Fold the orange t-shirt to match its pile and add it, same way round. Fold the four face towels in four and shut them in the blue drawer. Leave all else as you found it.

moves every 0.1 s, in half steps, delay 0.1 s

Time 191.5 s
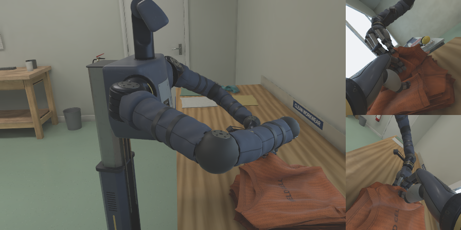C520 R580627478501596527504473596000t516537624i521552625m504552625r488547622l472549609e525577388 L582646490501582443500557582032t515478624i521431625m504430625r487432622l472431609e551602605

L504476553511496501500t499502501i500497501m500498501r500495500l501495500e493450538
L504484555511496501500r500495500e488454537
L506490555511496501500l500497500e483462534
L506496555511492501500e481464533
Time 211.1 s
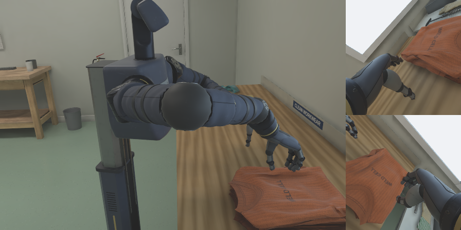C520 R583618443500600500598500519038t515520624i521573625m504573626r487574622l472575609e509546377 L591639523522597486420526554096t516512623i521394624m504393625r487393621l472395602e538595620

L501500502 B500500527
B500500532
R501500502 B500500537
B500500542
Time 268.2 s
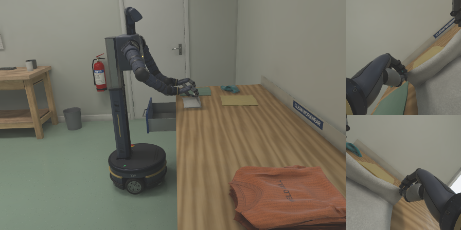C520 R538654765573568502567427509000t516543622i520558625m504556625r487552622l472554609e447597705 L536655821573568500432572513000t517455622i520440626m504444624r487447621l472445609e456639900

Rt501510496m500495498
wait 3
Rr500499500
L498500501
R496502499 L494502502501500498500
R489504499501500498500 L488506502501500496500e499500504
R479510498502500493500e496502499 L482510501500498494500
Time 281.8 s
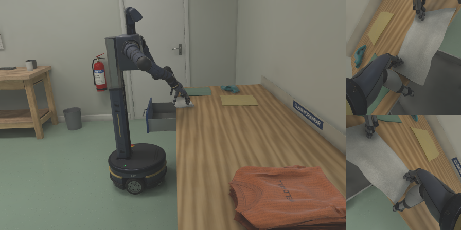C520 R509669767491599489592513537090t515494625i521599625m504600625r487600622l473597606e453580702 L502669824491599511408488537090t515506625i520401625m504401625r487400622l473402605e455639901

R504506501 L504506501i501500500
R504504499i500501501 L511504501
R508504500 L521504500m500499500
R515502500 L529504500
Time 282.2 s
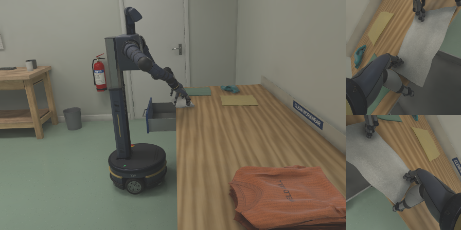C520 R510670767492599489592512537089t515494625i521599625m504599625r487600622l473597606e454580703 L503670824492599511408489537089t515506625i521402626m504402625r487400622l473402605e455639901

R516502497m500501500 L536504502m500498500
R518504497 L540504502i500498500
R518504499 L540504502
R518502499i500502499m500501500 L539504503
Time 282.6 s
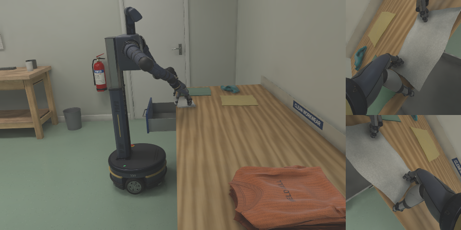C520 R513670767492599489592512537089t515494625i521599626m504599625r487600622l473597606e456580703 L510670824492599510408489537089t515506625i521402626m504401625r487400622l473402605e459638900

R518502497 L538504501i500498499
R516504497 L534504500
R512504498m500502500 L525504501
R508502498 L517504501
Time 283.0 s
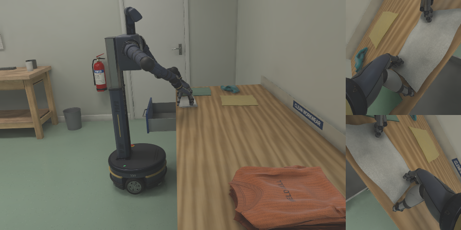C520 R516670767492599489592512537090t515494625i521599625m504599625r487600622l473597606e458580704 L517670824492599511408489538090t515506625i521401625m504401625r487400622l473402605e462636898

hold
hold
hold
R502496499t500504500i500495500m500495500r500496500l500499501 L503492503t500496500i500504500m500505500r500505500l499503501
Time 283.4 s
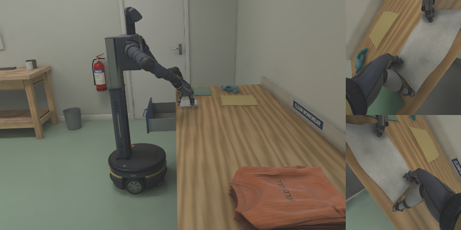C520 R517670766492599489592512537090t515494625i521600625m504600625r487600622l473597606e458580705 L519670824492599510408489537090t515506625i521401625m504401625r487400622l473402605e463636898

R504486499 L507480502t500492500i500509500m500509500r500509500l500506503
R504470501t500504500i500495500r500496500 L510466497t500489500i500513500m500512500r500512500l500512503
R506458500t500504500m500499500r500494500l500497501 L508456493500504500500t500490500i500512500m500512500r500512500l500512502
R506456498502498499500t500502500i500497500m500497500r500497500l499500500 L507458488498514499500t500490500i500512500m500512500r500512500l500512501
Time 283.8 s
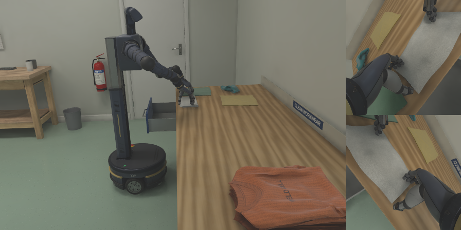C520 R518667766491599489592512537082t515498625i521595625m504595625r487596622l473595607e458579704 L520666824491599511408488537074t515498625i521409625m504409625r487409622l473409608e465635897

R505462494504494499500t500509500i500489500m500488500r500490500l500493502 L507470481495524497500t500490500i500512500m500512500r500512500l499505500e523484508
R506468484503490497500t500510500i500488500m500488500r500489500l500490502 L508476472493530498500t500491500i500505500m500505500r500505500l500504500
R506472471505486496500t500510500i500489500m500488500r500489500l500490502 L507480467493530498500t500492500i500505500m500505500r500505500l500503500
R504476457506484498500t500508500i500495500m500495500r500495500l500494500e468470483 L504484459493530498500t500499500m500502500l500503500
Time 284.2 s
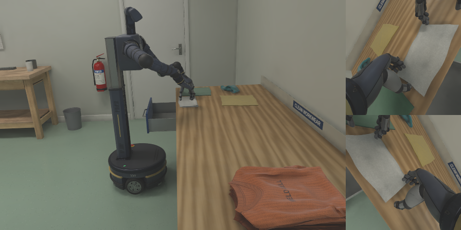C520 R520658765493599490591510541064t515506625i521585625m504586625r487586622l473589609e455575702 L522659820495599509415491552048t515486625i521423625m504422625r487423622l473420609e470631898

R503478447506486498500t500502500i500497500m500497500r500497500l500497500 L503486453493530498500t501494499i500507499m500505499
R503480441507486496500t500502500 L502488451491530497500t500499500i500501500m500501500
R504482438507486496500t500502500i500497500m500498500 L501490449491530497500t500493499i500502500m500502500r500503500l500503500
R503484434505486496500t501509499i500494500m500496500 L501494449493530498500t500498500m500503500
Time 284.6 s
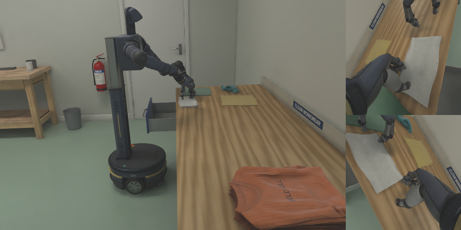C520 R521653754496600494585506552053t515512625i521580625m504580625r487580622l472582609e446569698 L523656810498600504429496570039t515481624i521428625m504426625r487425622l473423609e474629894

R503484434505484496500t500502500i500499500m500499500 L500496450493530498500t500496499i500502500m500501500
R504484436506484498500t500499500i500502500m500501500 L500500452496530499500t501490498i500506499m500503499r500501500
R505482442506484498500 L500502452500530500500t500498500i500501500m500501500
R507484446505482496500 L500504450502530501500t500494499i500503499m500502499
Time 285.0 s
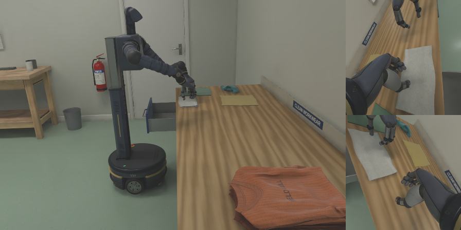C520 R522650740499600499579502561046t515516625i521577625m504578625r487580622l472582609e438568696 L524655799500600501447499585032t515476624i521430625m504428625r487428622l473426609e478626889

R508484450503480497500 L498506446502530501500t499505502i500497501m500500501
R508482452503478497500 L498508444502530499500t499504501e532462459
R508482452505476496500 L500510444502532499500e541448463
R511484453505476496500 L500512444501532502500t500502500e539444457
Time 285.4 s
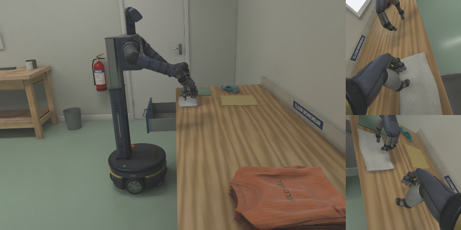C520 R523646729501600502569498572050t515514625i521579625m504579625r487580622l472582609e437568695 L523656787500600503468497595031t515476624i521429625m504429625r487428622l473426609e484620880

R511484455503478497500 L500514444501530502500e528448448
R510484457503480497500 L500516446502526499500e516454441
R509486462503482497500 L500516452502524499500e507460439
R506490473501486498500 L500512465500518500500e502470451
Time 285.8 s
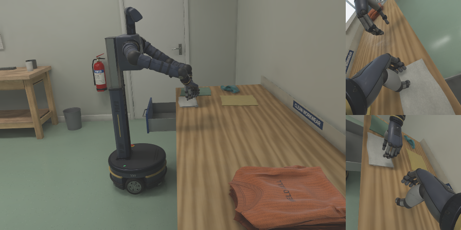C520 R526642719504600506556493582050t515514625i521579625m504579625r487580622l472582609e440569696 L524660775500600505490495599034t515478624i521429626m504429626r487428622l473426609e490608868

R506494484501490498500 L499508477500510500500e498480467
R502496493 L500504492500506500500
hold
hold
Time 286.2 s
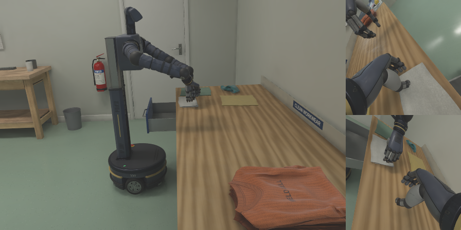C520 R527641714505600508549491586050t515514625i521579625m504579625r487580622l472582609e442569697 L524662769500600506500494600034t515478624i521429626m504429626r487428622l473426609e490603860

hold
L501508498t500502500i500498500m500498500r500498500l500499500
L501518496e499496490
L502530491e497494482
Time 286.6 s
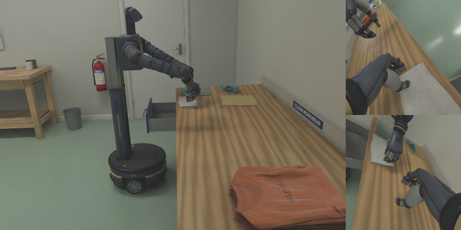C520 R527641714505600508550491586050t515514625i521579625m504579625r487580622l472582609e442569697 L524662769500600506500494600034t515478624i521428626m504428626r487428622l473426609e490603860

L502528493l500499500
L501516496
hold
hold
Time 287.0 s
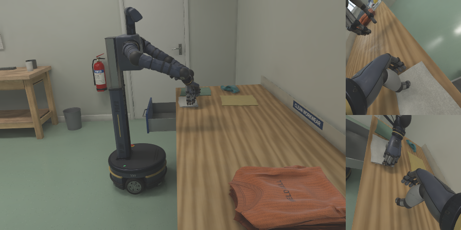C520 R527641714505600508550491586050t515514625i521579625m504579625r487580622l472582609e442569697 L524667767500600506500494600037t515479624i521427626m504427626r487426622l473424609e489603856

hold
hold
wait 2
R500498500e500504500 L500498500e506506505
Re498512499 Le509512508
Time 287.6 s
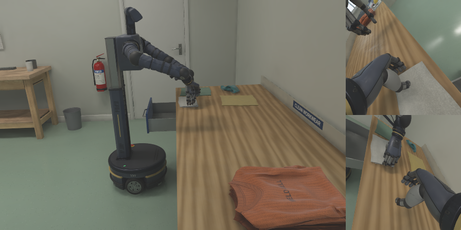C520 R527641714505600508550491586050t515514625i521579625m504579625r487580622l472582609e442569697 L524667767500600505500495600037t515479624i521427626m504427626r487426622l473424609e489603856

Re495520497 Le509518510
Re493524498 Le511520509
Re493528498 Le512522511
Re493530498 Le511522509
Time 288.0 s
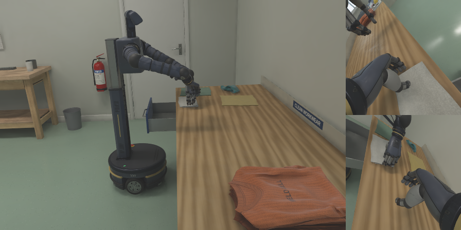C520 R527641714505600508550491586050t515514625i521579625m504579625r487580622l472582609e441573696 L524667767500600505500495600037t515479624i521427626m504427626r487426622l473424609e491607858

Re493530498 Le511522507
Re496530499 Le511522507
Re496530499 Le511524507
R500500500e498528499 Le510520505
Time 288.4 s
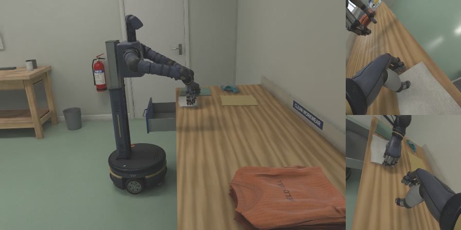C520 R527641714505600508550491586050t515514625i521579625m504579625r487580622l472582609e439580696 L524667767500600505500495600037t515479624i521427626m504427626r487426622l473424609e493611860

Re498524499 L501500502e507516504
Re500518500 Le505512503
hold
hold
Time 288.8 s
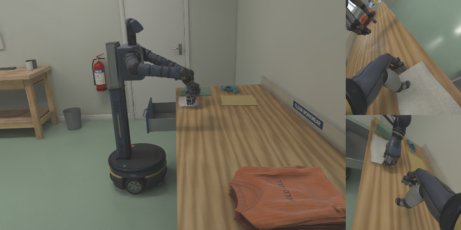C520 R527641714505600508550491586050t515514625i521579625m504579625r487580622l472582609e438585695 L524667767500600505500495600037t515479624i521427626m504427626r487426622l473424609e495615861

hold
hold
L497508497
L498516494
L498518494502500501500e498496492
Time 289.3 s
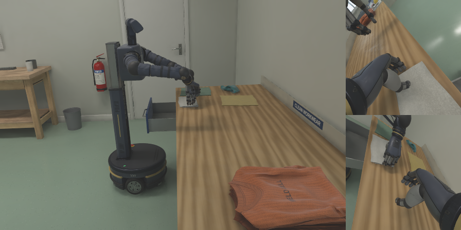C520 R527641714505600508550491586050t515514625i521579625m504579625r487580622l472582609e438585695 L524668767500600505500495600037t515479624i521427626m504427626r487426622l473424609e495616861

L499518496e502492491
L501514498e501494496
R501500502 L500512500e502494499
L500508500e502492499
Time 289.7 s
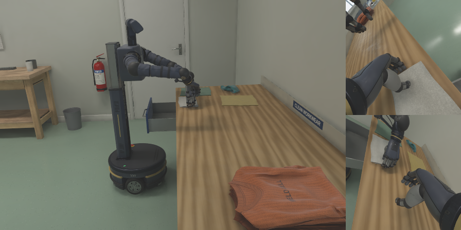C520 R527641714505600508550491586050t515514625i521579625m504579625r487580622l472582609e438586695 L524672766500600507500493600038t515480624i521427626m504427626r487426622l473424609e495615859

L501506502t501498500i500501500m500501500r500504500l500504500e502496501
Lt501494499i500504499m500502499r500507500l500507500e501498504
L501506504t500496500i500504500m500504500r500503500l500502500
L500506506t501496500m500501500r500504500l500504500
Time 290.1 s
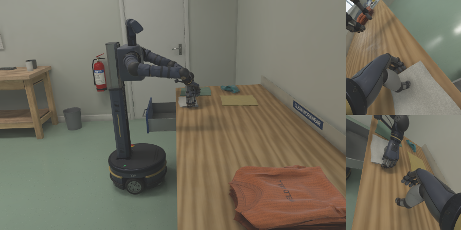C520 R527641715505600508550491586050t515514625i521579625m504579625r487580622l472582609e438586695 L524672766500600507500493600036t515479624i521428625m504428625r487429622l473428609e495613859

L500506506t501489498i500504499m500502499
L500506506t502483496i499508498m500505499r500504500l500504500
L500506506t502483496i499508498m500505499r500503500l500503500
L499506504i500506499m500504499
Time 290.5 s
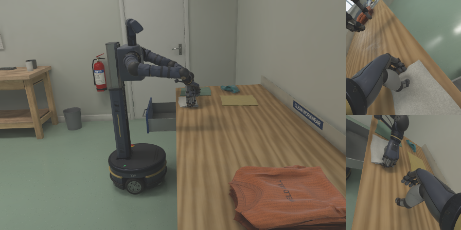C520 R527641715505600508550491586050t515514625i521579625m504579625r487580622l472582609e438586695 L524672767500600507500493600024t515471623i521434624m504431625r487433622l473431609e496613860

L499506504t501492498i500505499m500503499r500503500l500503500
L499506504t500494499m500503500r500503500l500503500
L499504504i500504500m500503500r500503500l500503500
L500504506t501494499m500503500r500503500l500503500
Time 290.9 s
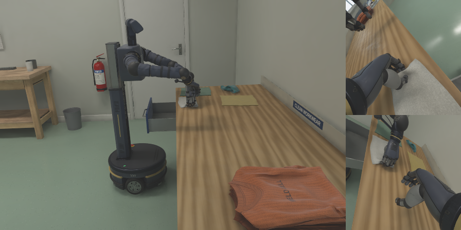C520 R527641715505600508550491586050t515514625i521579625m504579625r487580622l472582609e438586695 L524673768500600507500493600009t516461621i521439623m504436624r487437622l473435609e496614861

L500506506i500505499m500503499r500503500l500503500
L500506506t501494498i500506498m500504499r500503500l500503500
L500506508t501494498r500503500
R500500500 L500506508
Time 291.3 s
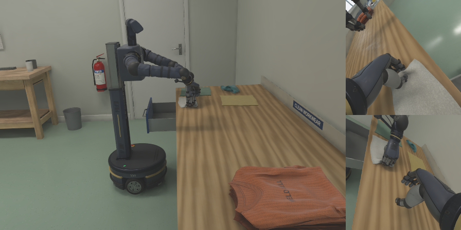C520 R527641714505600508550491586050t515514625i521579625m504579625r487580622l472582609e438586695 L524672769500600506500494600005t516459621i521440624m504438624r487440622l473438609e496614862

L500506508m500503500l500501500
hold
L502506506
Lt501494498i500506499m500503499r500501500l499501500
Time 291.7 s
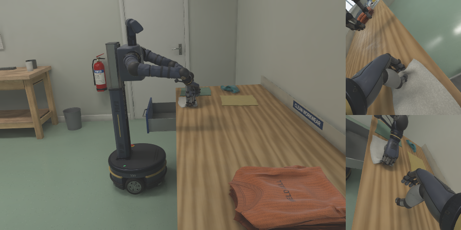C520 R527641714505600508550491586050t515514625i521579625m504579625r487580622l472582609e438586695 L524672770500600506501494600004t516459621i521440624m504439624r487442622l473440609e497614863

hold
Lm500503499
Lt501493498i499507498m500504499r500502500l500501500
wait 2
Lt501492498i500507498m500504499l500501500
Lr500501499
Li500508498l500501500
Lt501491497m500505499r500502500l500501500
Ll500501500
L499506504500498500500i499509497m500505498r500502500l500502500
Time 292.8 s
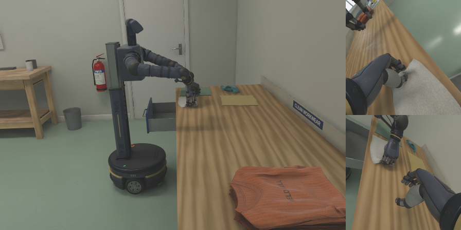C520 R527641714505600508550491586050t515514625i521579625m504579625r487580622l472582609e438586695 L524672770500600506501494600003t516459622i521441625m504440625r487444622l472443609e497614864

L500504508
L502500512496500501500t501490496
L501490518494500500500
L501480525489500499500
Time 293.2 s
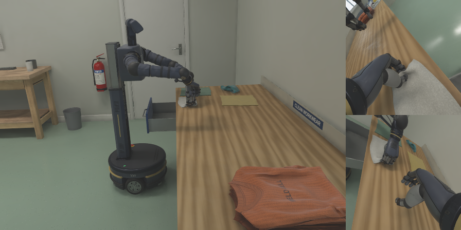C520 R527641714505600508550491586050t515514625i521579625m504579625r487580622l472582609e438586695 L524672771500600505500495600002t516459622i521441625m504441625r487445622l472444609e497614866

L500472529487500500500
L499470530485500500500e513494557
L499466530484500501500r500501500e512494559
L500466529479500500500e506504561
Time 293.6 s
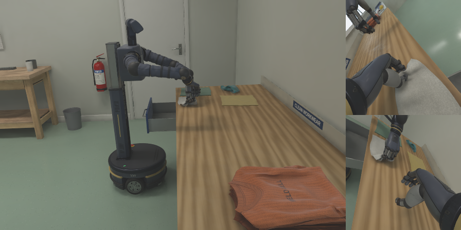C520 R527641714505600508550491586050t515514625i521579625m504579625r487580622l472582609e438585695 L524667776500600496500504600002t516458622i521441625m504442624r487446622l472444609e500614877

L500466529477500501500
L499466530479500500500
L499470530479500500500
L500470529477500501500t501491497
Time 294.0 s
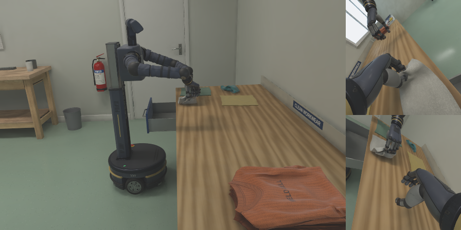C520 R527641714505600508550491586050t515514625i521579625m504579625r487580622l472582609e438586695 L524659782501598480500520598001t516458622i521441625m504442624r487446622l473444609e500616890

L499472532480500502500
L499472532479500500500
L500474534477500501500i500510497m500504499
L500476534477500501500
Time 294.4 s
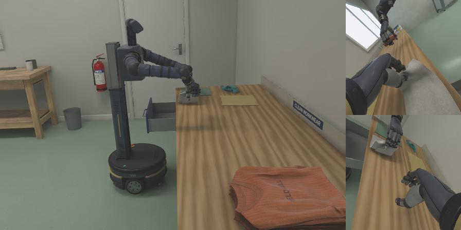C520 R527641714505600508550491586050t515514625i521579625m504579625r487580622l472582609e438586695 L524652788501593465500535593001t516458622i521441625m504442624r487447622l472444609e497620901

L500484535479500500500t501491497
L500490535479500500500t501490497r500501500l500501500
L498500536479502500500t501490496
L499510538482502501500i499511496
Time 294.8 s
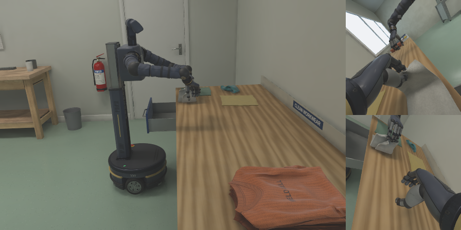C520 R527641714505600508550491586050t515514625i521579625m504579625r487580622l472582609e438586695 L524648795502586450500550586001t516458622i521441626m503443625r487447622l472445609e491627911

L499518540484500501500t501490496m501504498r500501500l500501500
L499522540484500501500
L499526538483500499500
L500526535484500501500
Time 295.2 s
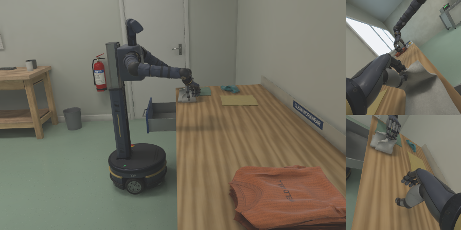C520 R527641714505600508550491586050t515514625i521579625m504579625r487580622l472582609e438586695 L523651803501579438500562579001t516457622i521441626m504443625r487448622l473446609e482635917

L498516521490500501500
L500506506
hold
hold
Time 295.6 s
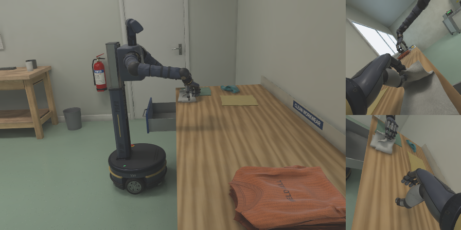C520 R527641715505600508550491586050t515514625i521579625m504579625r487580622l472582609e438586695 L523654808502574432500568574000t516457622i521441626m504443625r487448622l473446609e476641919

hold
hold
hold
L499502504
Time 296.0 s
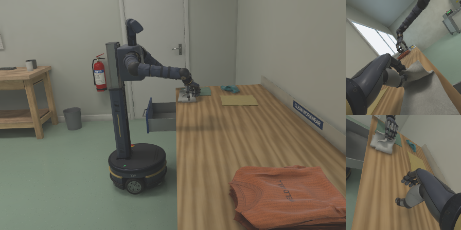C520 R527641714505600508550491586050t515514625i521579625m504579625r487580622l472582609e438586695 L523654808501574433500567574000t516457622i521441626m504443625r487448622l473446609e476641919

L499506511
L499512519498500501500e489504512
L499518525496500499500e485508513
L500522529496500499500
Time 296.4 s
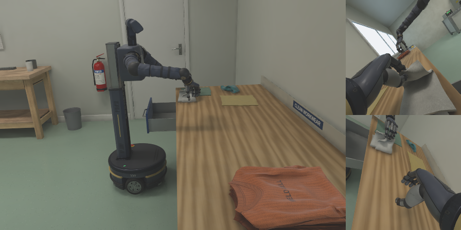C520 R527641714505600508550491586050t515514625i521579625m504579625r487580622l472582609e438586695 L523656810501573432500568573000t516457622i521441626m504443625r487448622l473446609e475641920

L499524532496500501500
L499526532496500501500
L499528532496500499500
L500526527496500499500
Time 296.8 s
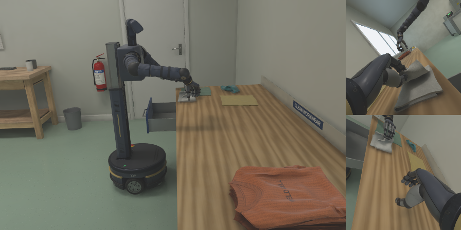C520 R527641714505600508550491586050t515514625i521579625m504579625r487580622l472582609e438586695 L523661816501571430500570571000t516457622i521441626m504443625r487448622l473446609e470644923

L499524523496500501500
L499516517
L499512511498500501500
hold
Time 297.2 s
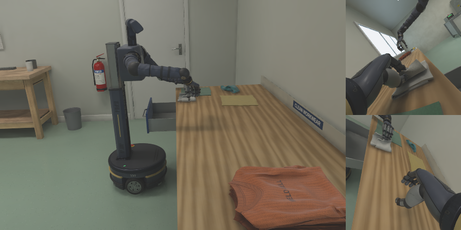C520 R527641714505600508550491586050t515514625i521579625m504579625r487580622l472582609e438586695 L523666821501569428500572569000t516457622i521441626m504443625r487448622l473446609e466647924

hold
hold
L500500500
hold
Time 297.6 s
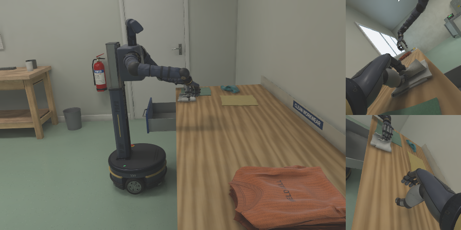C520 R527641714505600508550491586050t515514625i521579625m504579625r487580622l472582609e438586695 L523666822501569428500572569000t516457622i521441626m504443625r487448622l473446609e465647924

hold
L501498502t500492497i499510497m500503499r500499500l500499500
Lt500499500i500506498m500501500r500496500l500496500
L499498504t499509502i500499499m500496500r500492500l499491500
L499498504t499509502m500498500r500494500l500494500
Lt499514502i500493500m500492500r500491500l499491500
